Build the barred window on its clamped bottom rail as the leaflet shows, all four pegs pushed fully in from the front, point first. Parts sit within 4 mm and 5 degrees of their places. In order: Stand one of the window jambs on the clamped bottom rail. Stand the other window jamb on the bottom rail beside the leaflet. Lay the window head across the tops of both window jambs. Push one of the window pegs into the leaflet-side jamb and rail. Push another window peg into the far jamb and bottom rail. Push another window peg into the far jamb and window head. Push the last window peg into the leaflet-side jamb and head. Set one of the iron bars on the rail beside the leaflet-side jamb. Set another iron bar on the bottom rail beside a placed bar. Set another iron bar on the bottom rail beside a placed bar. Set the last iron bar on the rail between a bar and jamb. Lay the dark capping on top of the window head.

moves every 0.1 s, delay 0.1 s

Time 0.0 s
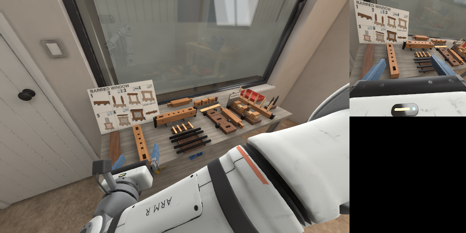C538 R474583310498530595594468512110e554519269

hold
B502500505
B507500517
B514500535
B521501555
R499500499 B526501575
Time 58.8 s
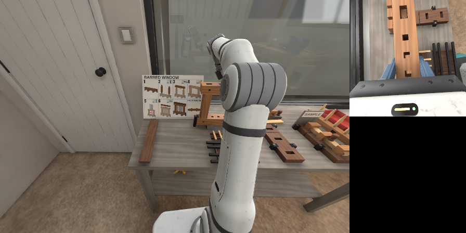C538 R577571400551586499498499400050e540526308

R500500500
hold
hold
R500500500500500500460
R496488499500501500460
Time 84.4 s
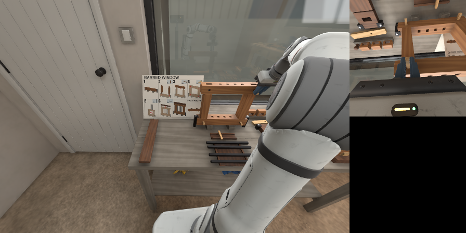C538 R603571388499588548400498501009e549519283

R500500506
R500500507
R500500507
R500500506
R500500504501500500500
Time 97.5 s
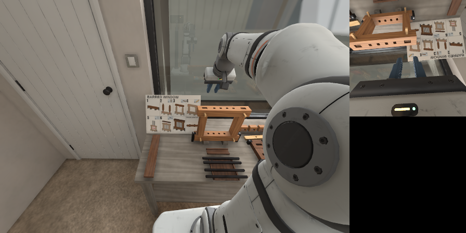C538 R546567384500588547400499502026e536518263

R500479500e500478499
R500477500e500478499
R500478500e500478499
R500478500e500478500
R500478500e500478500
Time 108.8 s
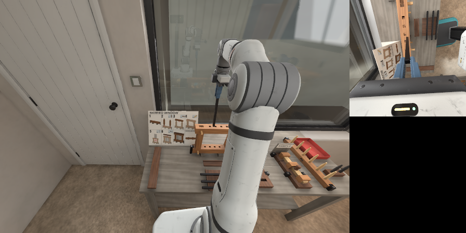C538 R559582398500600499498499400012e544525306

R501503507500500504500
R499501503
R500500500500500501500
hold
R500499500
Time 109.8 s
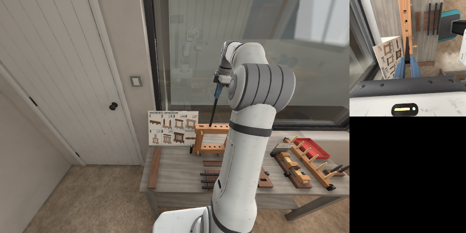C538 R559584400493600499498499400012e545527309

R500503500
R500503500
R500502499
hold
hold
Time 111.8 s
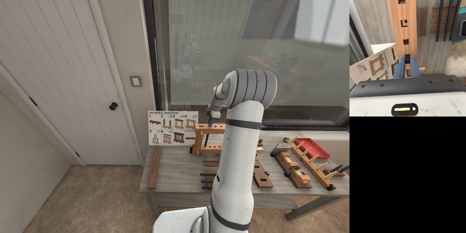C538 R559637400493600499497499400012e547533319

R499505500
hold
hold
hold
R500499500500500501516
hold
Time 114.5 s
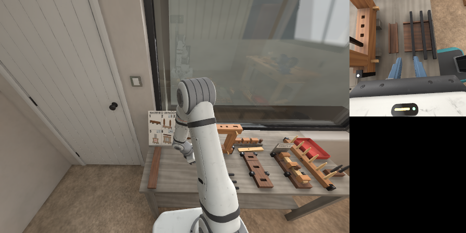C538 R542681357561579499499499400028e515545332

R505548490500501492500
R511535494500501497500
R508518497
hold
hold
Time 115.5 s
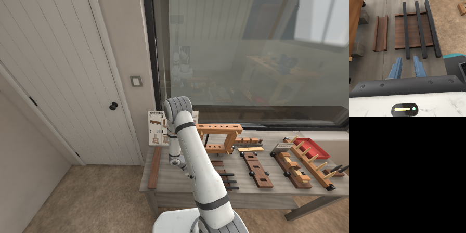C538 R545703353571570498498500400028e506567347

R511517499
R505509499
hold
R500500501
R500499500501500500481
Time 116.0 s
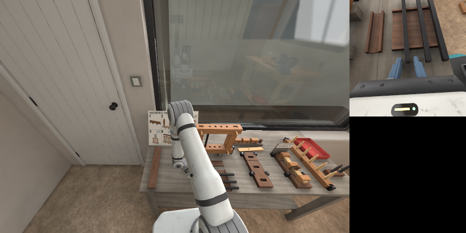C538 R548710352571570498498500400028e508575352

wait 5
R500500500500500500496
hold
hold
hold
hold
R501486500
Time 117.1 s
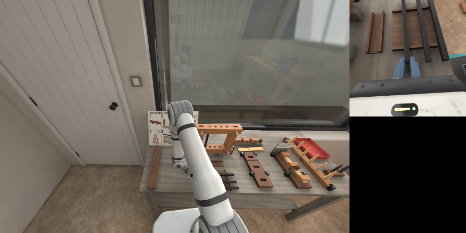C538 R549710352571570499498500400012e508575352

R504472500
R509460500500500499500
R513457499
R516455500
R520455499
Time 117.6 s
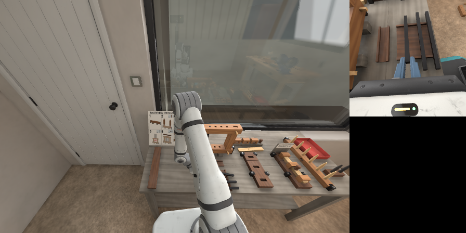C538 R552694352570571498498500400012e513561345

R524457499
R527460499500500499500
R529464499500501503500
R530467499500501508500
R529471499501500512500
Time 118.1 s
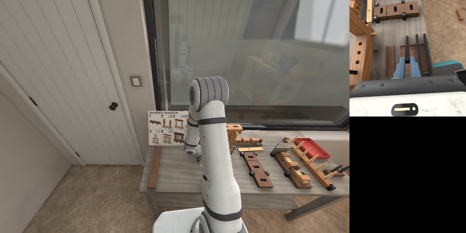C538 R565674352567574498497500400012e527542331

R528474499501500515500
R529477499500500516500
R530479499500500516500
R531481499501499516500
R529478500501499515500
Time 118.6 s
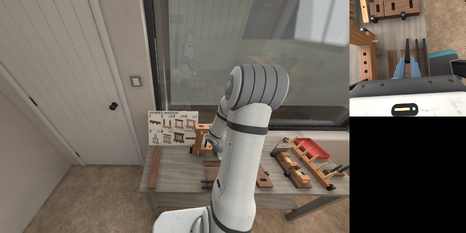C538 R579663352543590498496500400012e544528311

R516467507501499512500
R499455515500500508500
R489448519500499506500
R487447520500499506500
R489448519500499507500
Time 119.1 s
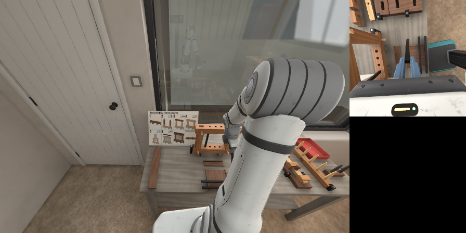C538 R583643358525597499497500400012e547522295

R489448519500500507500
R489448519500500506500
R489448520500500506500
R489449520500499507500
R489449520501499507500
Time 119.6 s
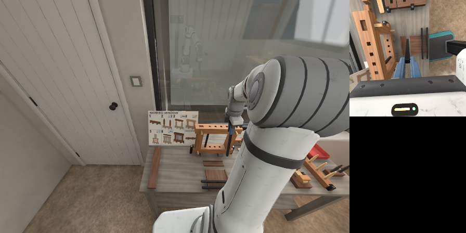C538 R577617368512599499497499400012e543520287

R489448519501500506500
R489448519500500506500
R489448519500500507500
R490450521500500507500
R491458528501500506500
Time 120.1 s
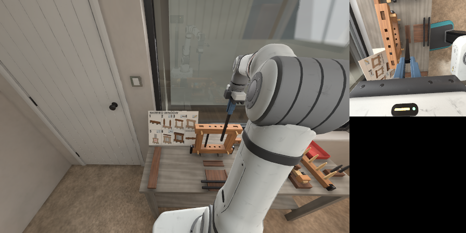C538 R571591378499600499498499400012e544520289

R493470535501500504500
R497487542
R500498542500500501500
R500502527
R500501510
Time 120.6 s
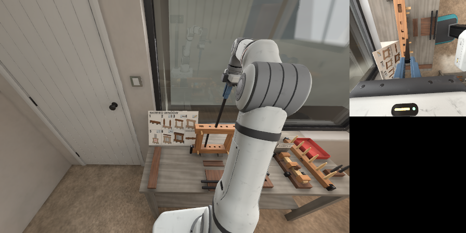C538 R568581396494600499498499400012e547525304

hold
hold
hold
hold
R500499504500500499500
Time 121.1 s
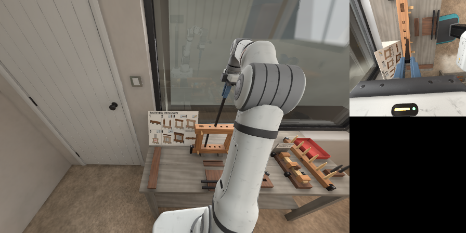C538 R568581397494600499498499400012e548527307

R500500508500500498500
R500503509499500498500
R500503506500500498500
R500501502
hold
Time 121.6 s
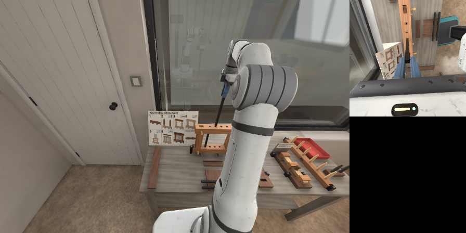C538 R568583400497600499498499400012e548528310

hold
hold
R500500499
R501501499
R501503499
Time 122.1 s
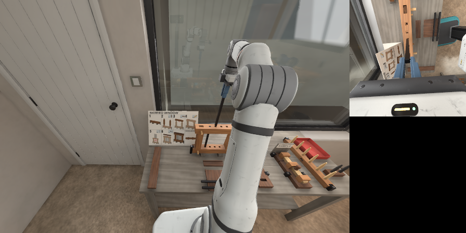C538 R568583400497600499498499400012e548528310

R501504499
R500504499
R500504500
R500503500
hold
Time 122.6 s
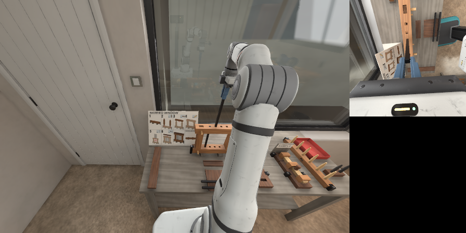C538 R569585400497600499498499400012e548528310

hold
hold
hold
R500510499
R499523499500501500500
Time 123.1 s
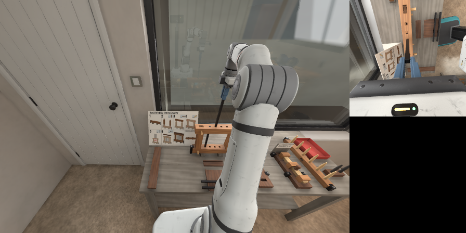C538 R569586400497600499498499400012e548528310

R499537499
R500544500
R500549500499500500500
R500550500
R500551500
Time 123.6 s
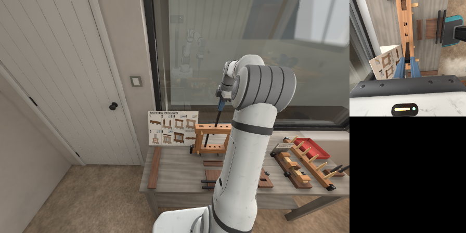C538 R569607400497600499497499400012e548528311

R500551499
R500550499
R500548500
R499537500
R499524499
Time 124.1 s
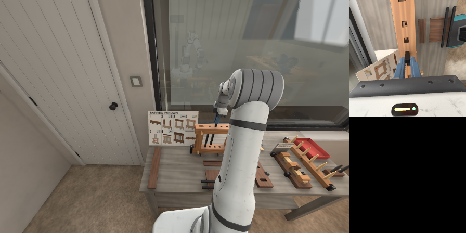C538 R569633400497600498497498400012e550533318

R500513499
R500509500
hold
hold
hold
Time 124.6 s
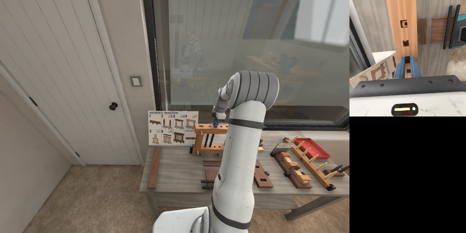C538 R568639400497600498497498400012e551535321

hold
R500499499
R500500499500500500516
hold
hold
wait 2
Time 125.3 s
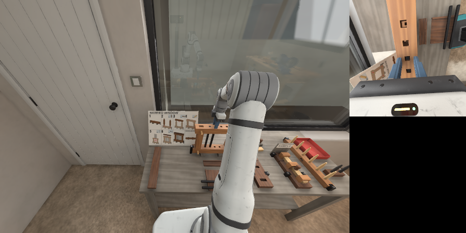C538 R568639400497600498497498400028e551535321

hold
R499493498
R498480495500500499500
R495479482500499497500
R491493463500499493500
R487509450500500490500
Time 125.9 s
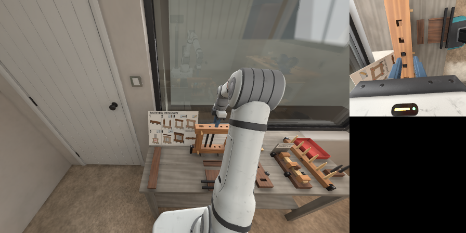C538 R567633395500600498498498400028e549532316

R485516447500500489500
R483522450500500488500
R482528455499500487500
R481534461499500486500
R480539467500500486500
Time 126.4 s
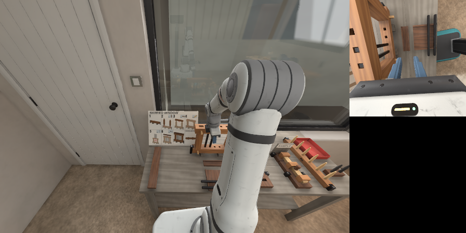C538 R559644370522598498498499400028e541524302

R479543471500499486500
R479545473499500485500
R479545474499500485500
R479546475500500485500
R479545475500500485500
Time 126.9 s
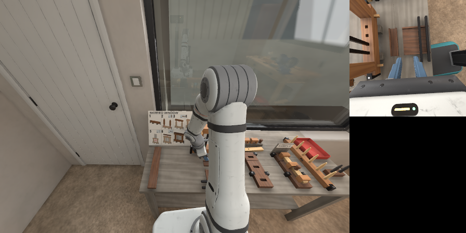C538 R549666355547588498498499400028e531529313

R479545474500500485500
R480545475500500486500
R483546476500501487500
R492546481500501489500
R504545488500501493500
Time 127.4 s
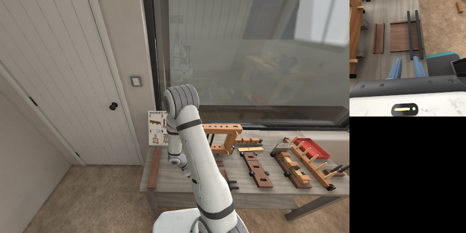C538 R540689342568573499498499400028e507550334

R510535493500501498500
R508518497
hold
hold
hold
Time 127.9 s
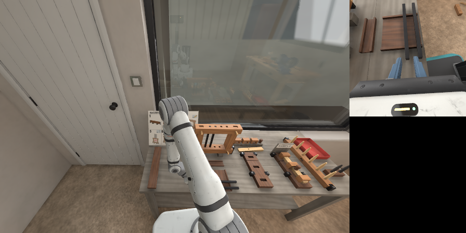C538 R543700340571570498498500400028e501565344

hold
R506512500
R512523500500500499500
R513524501
R509517501
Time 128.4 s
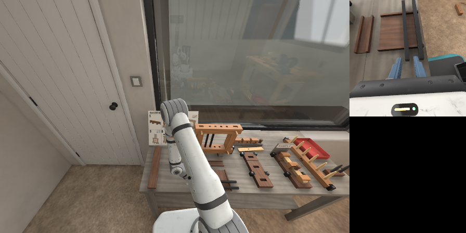C538 R546706340571570498497499400028e502570347

R505508500
R502503499
hold
R500500499500499500481
hold
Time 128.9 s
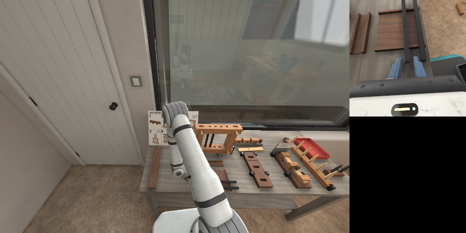C538 R548709340571570498498500400028e503575351

R500500500500500500500
hold
hold
hold
R500500500500500500496
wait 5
R502486501
R504471503501502500500
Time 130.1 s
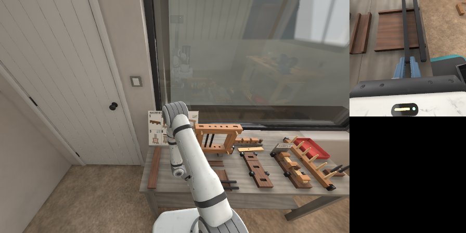C538 R548709340572570498498500400012e503575351

R509460507501505500500
R513457510500507499500
R518456512500507499500
R521456510500506498500
R525458507500506498500
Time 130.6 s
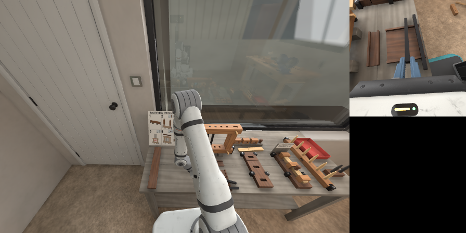C538 R553691344570571493490500401012e514556342

R528460505500506499500
R530464502501505503500
R531466499502504507500
R530470497503503511500
R529474497503502515500
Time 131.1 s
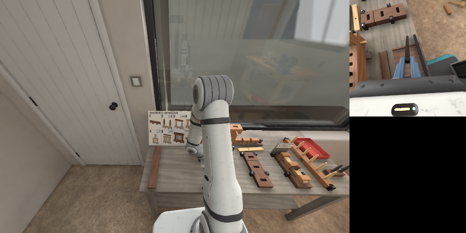C538 R566673346565575487480500402012e531538328

R529477495503501516500
R529479494504500516500
R530480492504499516500
R529478493503498515500
R518467505502497511500
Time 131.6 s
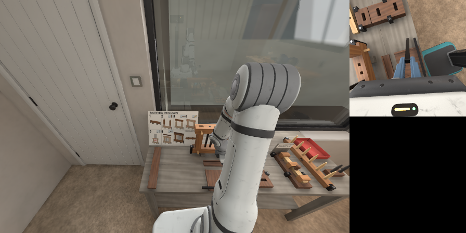C538 R581662344539592491478500402012e547526305

R504455518501496507500
R495448525501496505500
R495448525501496506500
R496448525501496506500
R496448525500496506500
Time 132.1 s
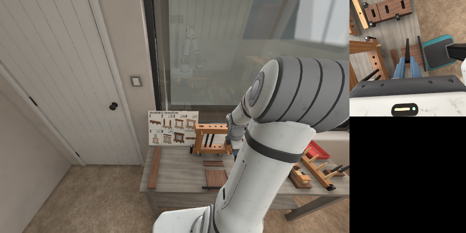C538 R584640351524597495483499401012e546520289

R495448526500497505500
R496448526501497505500
R496448525501497506500
R496448524501496506500
R496449525501496506500
